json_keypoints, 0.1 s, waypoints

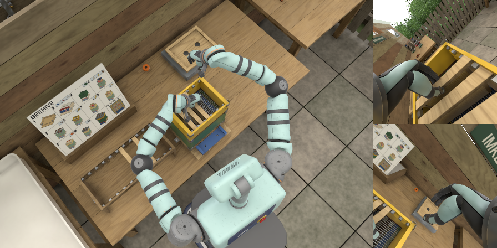R 617 -203 463, 1 1 -100, 99 13 1, 34, tips 12 16 105, 18 62 105, 3 63 105. L 520 -142 289, 0 -10 -100, -14 99 -10, 17, tips 12 -23 105, 18 -52 106, 4 -53 105. Base. Camera 33 233 1740, 28 -18 -94, -57 -82 -1
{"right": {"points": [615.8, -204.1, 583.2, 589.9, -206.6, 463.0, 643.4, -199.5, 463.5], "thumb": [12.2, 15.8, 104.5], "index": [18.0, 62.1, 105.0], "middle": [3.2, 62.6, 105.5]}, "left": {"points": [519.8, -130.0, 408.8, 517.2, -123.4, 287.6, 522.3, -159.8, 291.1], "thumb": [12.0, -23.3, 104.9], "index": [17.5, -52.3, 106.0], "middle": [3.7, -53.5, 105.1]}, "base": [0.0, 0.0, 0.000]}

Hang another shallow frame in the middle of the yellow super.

{"right": {"points": [616.6, -202.9, 583.3, 590.0, -206.5, 463.3, 643.4, -198.7, 463.3], "thumb": [12.3, 15.6, 104.5], "index": [17.9, 62.4, 105.9], "middle": [3.2, 62.7, 105.4]}, "left": {"points": [519.7, -130.3, 403.9, 518.1, -130.9, 283.4, 521.2, -152.9, 285.6], "thumb": [14.6, -41.5, 99.7], "index": [17.0, -39.7, 102.0], "middle": [3.2, -48.8, 103.6]}, "base": [0.0, 0.4, 0.000]}
